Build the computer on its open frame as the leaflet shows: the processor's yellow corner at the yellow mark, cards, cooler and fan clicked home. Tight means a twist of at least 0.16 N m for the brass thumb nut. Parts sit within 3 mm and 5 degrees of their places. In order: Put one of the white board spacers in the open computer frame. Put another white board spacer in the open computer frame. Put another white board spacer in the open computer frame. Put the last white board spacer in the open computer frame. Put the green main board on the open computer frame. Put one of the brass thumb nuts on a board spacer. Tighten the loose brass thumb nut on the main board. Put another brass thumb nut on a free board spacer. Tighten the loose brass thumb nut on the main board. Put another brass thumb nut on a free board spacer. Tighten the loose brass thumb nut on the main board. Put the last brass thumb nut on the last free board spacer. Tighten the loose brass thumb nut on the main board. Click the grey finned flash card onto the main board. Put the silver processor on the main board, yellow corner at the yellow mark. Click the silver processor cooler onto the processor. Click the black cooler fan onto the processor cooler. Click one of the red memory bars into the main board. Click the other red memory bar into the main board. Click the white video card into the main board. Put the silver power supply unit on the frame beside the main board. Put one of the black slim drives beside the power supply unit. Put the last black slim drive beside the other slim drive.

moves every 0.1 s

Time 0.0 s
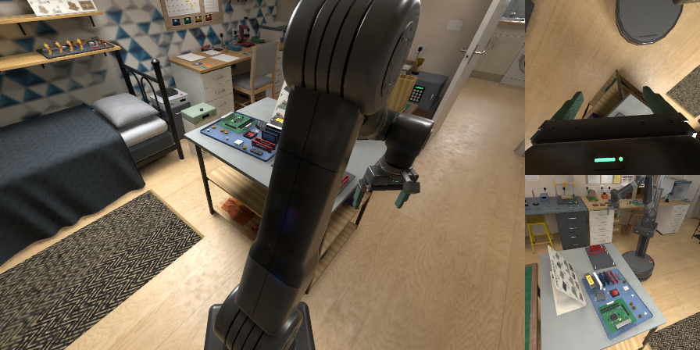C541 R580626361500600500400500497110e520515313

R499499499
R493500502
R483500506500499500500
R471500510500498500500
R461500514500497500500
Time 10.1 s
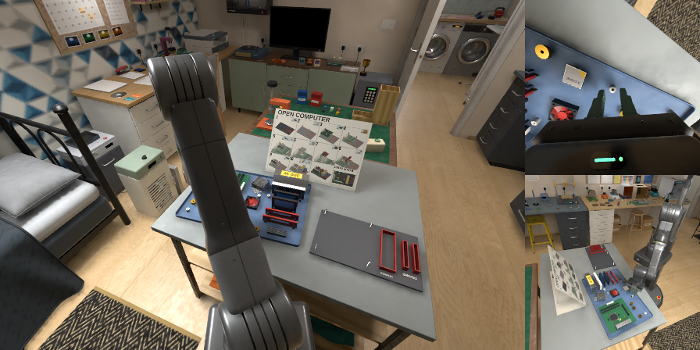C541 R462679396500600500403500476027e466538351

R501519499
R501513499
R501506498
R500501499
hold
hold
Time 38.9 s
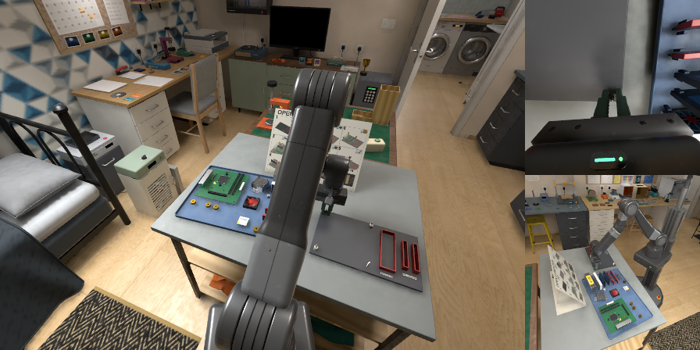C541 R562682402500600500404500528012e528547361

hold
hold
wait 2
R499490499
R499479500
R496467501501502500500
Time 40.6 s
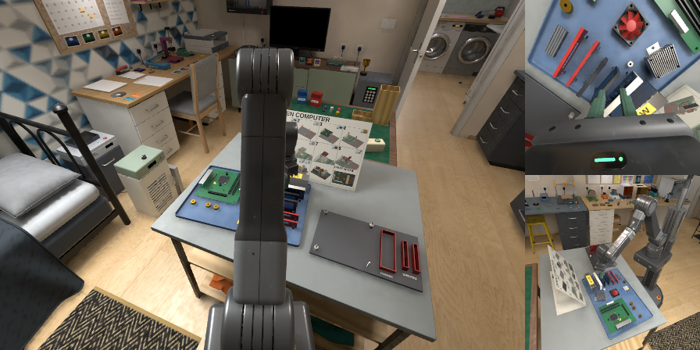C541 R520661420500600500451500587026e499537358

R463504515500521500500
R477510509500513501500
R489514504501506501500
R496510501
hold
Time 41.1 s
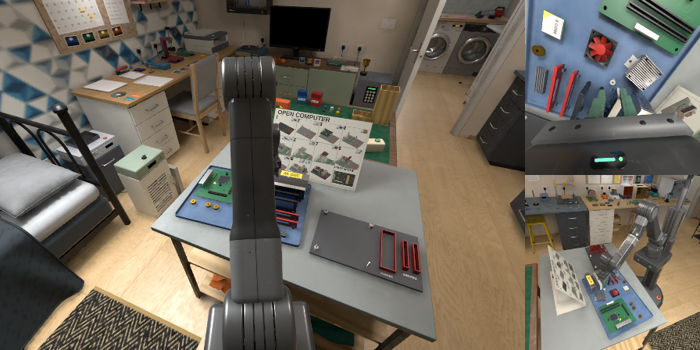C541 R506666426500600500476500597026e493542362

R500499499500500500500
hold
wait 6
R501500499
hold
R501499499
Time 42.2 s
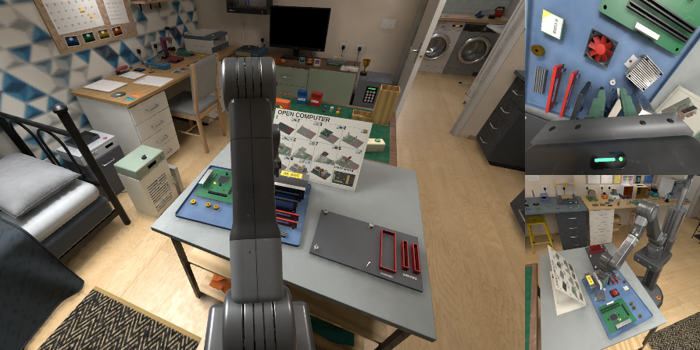C541 R506666426500600500476500597026e493542362

hold
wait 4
R499508499
R498518499
R498523499
R499523499
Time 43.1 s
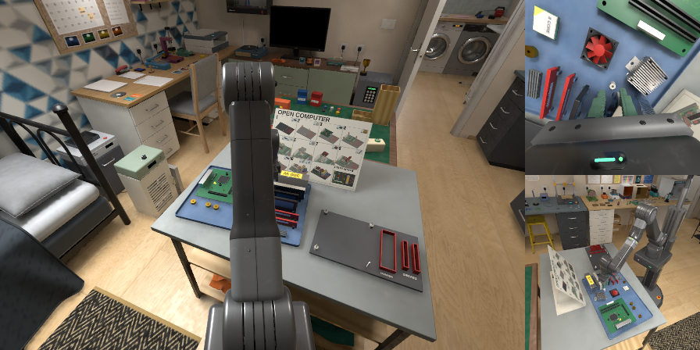C541 R505673426500600500476500597026e493545365

R500523499
R500522499
R500518499
R500512499
R500506499
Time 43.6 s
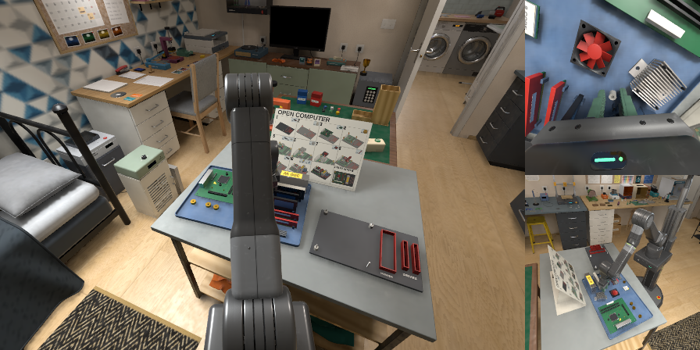C541 R505684426500600500476500597026e492552370

hold
hold
R500499499500500500474
hold
hold
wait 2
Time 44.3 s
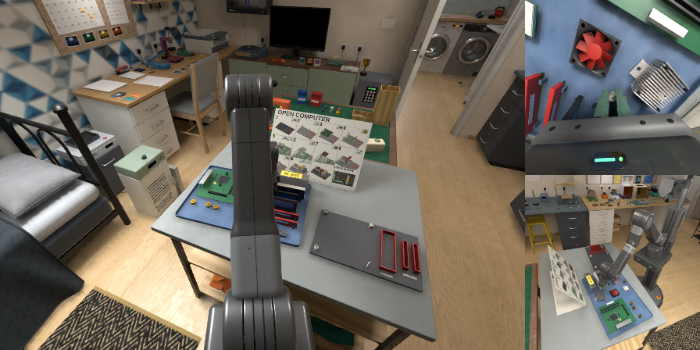C541 R505684426500600500476500597012e492552371

hold
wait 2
R500489499
R500478499
R500467499
R502460498
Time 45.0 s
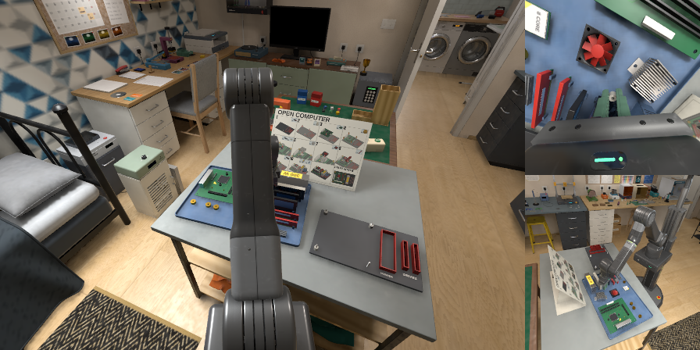C541 R505678426500600500476500597012e493547367

R508453492
R516452483
R527463472
R536477463
R541489458
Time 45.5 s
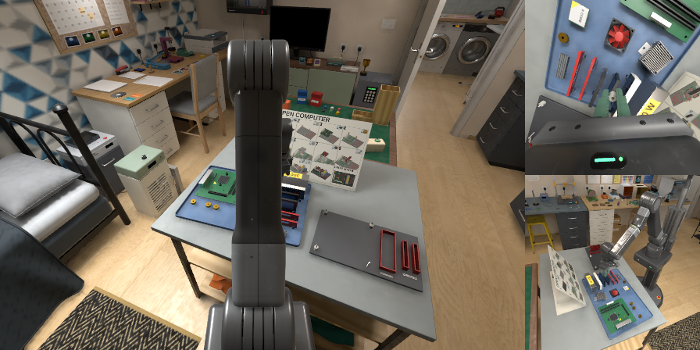C541 R514656417500600500476500597012e499531351

R542495457500500500500
R542498456
R542498456
R542498456
R542498457
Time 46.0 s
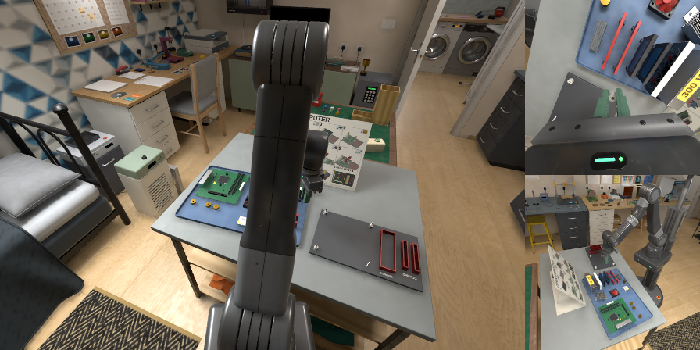C541 R540654391499600500476499597012e511524339

R542498457
R542498456
R543498456
R542498456
R542498457
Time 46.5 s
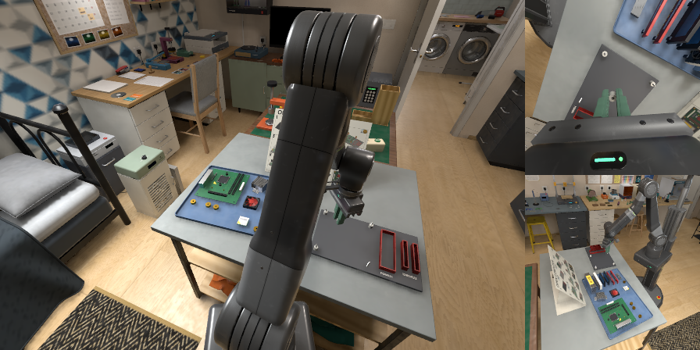C541 R561653370499600501476499597012e522521328

R542500457
R540508459
R536518464
R525528475
R514534486
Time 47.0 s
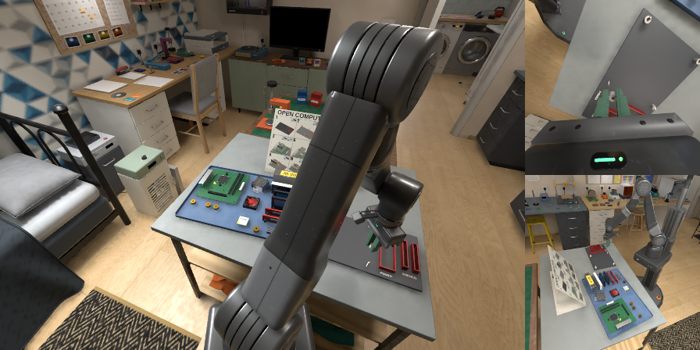C541 R582660348499600501476499597012e536524325

R506531494
R501523498
R499512499
hold
hold
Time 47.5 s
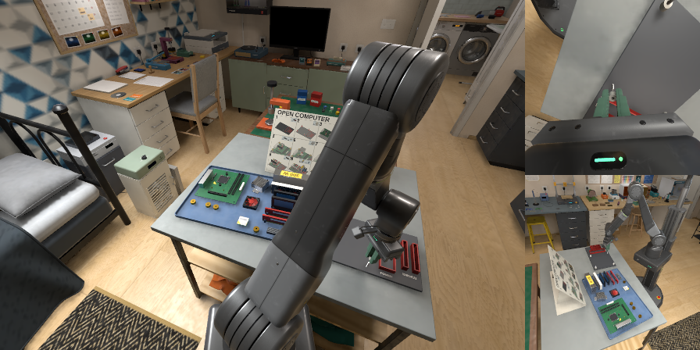C541 R584670347500600500476500597012e543530330

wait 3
R499499501
hold
R498500500
hold
hold
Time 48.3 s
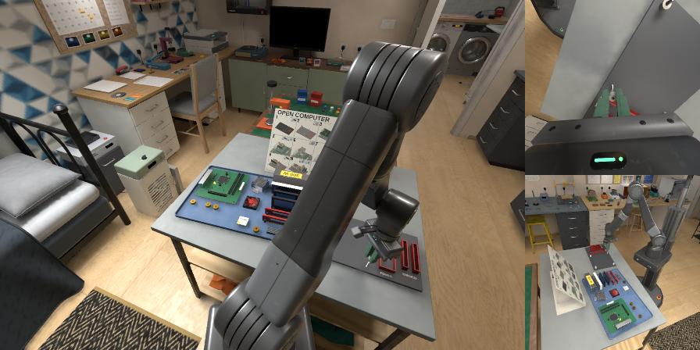C541 R584670347500600500476500597012e543530330

hold
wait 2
R500507499
R500514499
R500513499
R499509500
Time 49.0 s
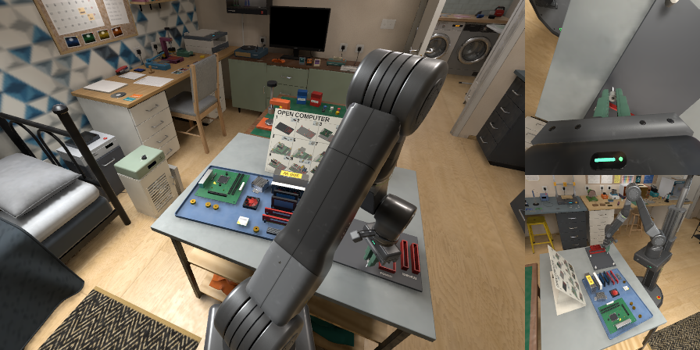C541 R584675347500600500476500597012e546533332

R499510499
R499513499
R499513499
R499511500
R499507500
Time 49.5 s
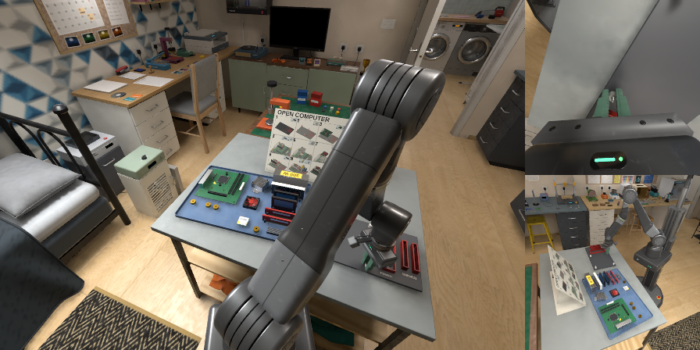C541 R584682347500600500476500597012e550537336

hold
hold
R499499499500500500521
hold
hold
hold
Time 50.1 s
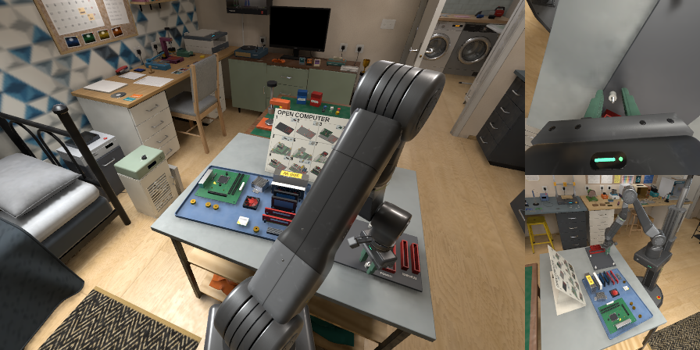C541 R584682347500600500476500597033e550538336

hold
hold
R499489500
R499478500
R494467503500499500500
R486463509500497500500
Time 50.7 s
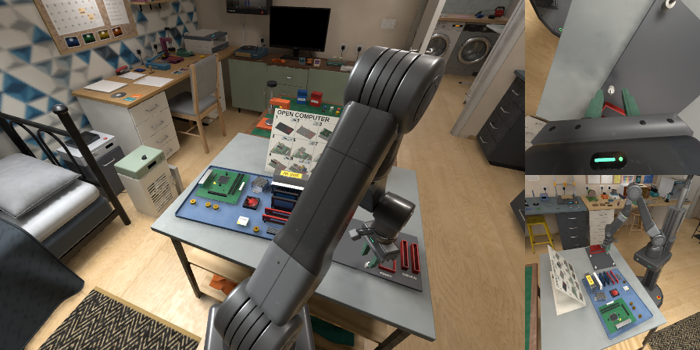C541 R582671348500600500475500597033e544532332

R470473520500494500500
R456487530500492500500
R449496535500490500500
R448499535500489500500
R448501535500489500500
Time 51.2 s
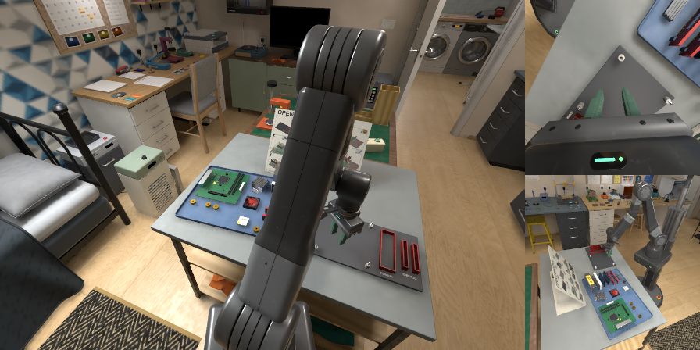C541 R558666365501600500459501591033e526526335

R447501536500490501500
R447501536500490501500
R448501536501489501500
R448501536501489501500
R448501536501489500500
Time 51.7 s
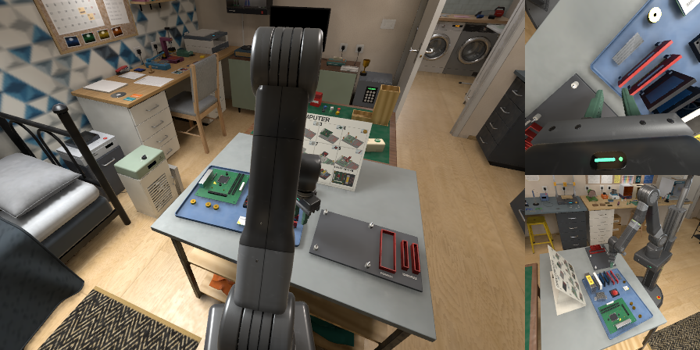C541 R530667384500600500442501581033e509527344

R447501536500489500500
R447501536500490501500
R448501536501490501500
R449501536501489501500
R448501536500489501500
